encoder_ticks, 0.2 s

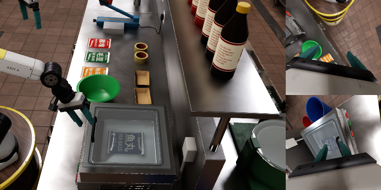R joints 54 -20 17 127 -10 42 -68, 365 -420 326, 27 -33 -90, -51 75 -43, 47. L joints -12 7 -2 73 -9 102 9, 495 155 503, 0 0 -100, 0 100 0, 110. Camera -106 -1097 1224, 57 47 -67, 69 -72 8
2667,1815,2236,3497,1938,2527,1273,47,1910,2124,2030,2883,1944,3203,2149,110

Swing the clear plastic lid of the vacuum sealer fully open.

2658,1816,2293,3578,1896,2401,1310,44,1910,2123,2030,2883,1945,3203,2149,110
